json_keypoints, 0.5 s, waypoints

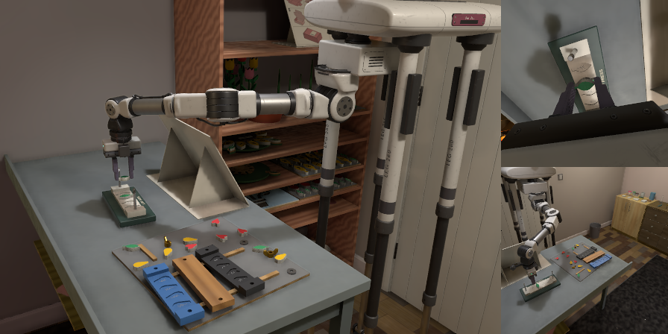R 813 -310 101, -1 0 -100, -100 5 1, 35. Base. Camera 1135 1133 677, -45 -82 -35, -88 47 3
{"arm": {"points": [813.2, -310.9, 220.9, 840.2, -312.0, 100.7, 785.0, -308.9, 101.0]}, "base": [0.0, 0.0, 0.000]}

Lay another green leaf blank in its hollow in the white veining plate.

{"arm": {"points": [817.2, -322.8, 173.6, 843.1, -322.5, 53.5, 790.8, -323.3, 53.7]}, "base": [-0.1, 0.2, 0.000]}
